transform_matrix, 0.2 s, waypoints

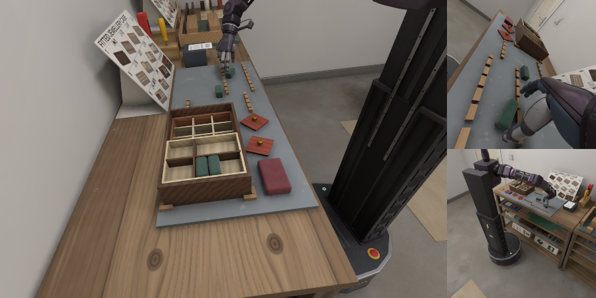R 350 -472 924, 0 0 -100, 61 79 0, 74, tips 13 -4 104, 20 82 105, 5 82 105, -8 34 55, -18 33 50. Base. Camera 600 443 1319, -15 -72 -68, -96 27 -7
matrix: -0.791 0.612 0.003 0.350 0.612 0.791 0.002 -0.472 -0.001 0.003 -1.000 0.924; gripper: 0.074; thumb: 0.013 -0.004 0.104; index: 0.020 0.082 0.105; middle: 0.005 0.082 0.105; ring: -0.008 0.034 0.055; little: -0.018 0.033 0.050
base: 0.000 0.000 0.000

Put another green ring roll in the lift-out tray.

matrix: -0.791 0.612 0.003 0.349 0.612 0.791 0.002 -0.472 -0.001 0.004 -1.000 0.917; index: 0.020 0.082 0.106; little: -0.018 0.033 0.049
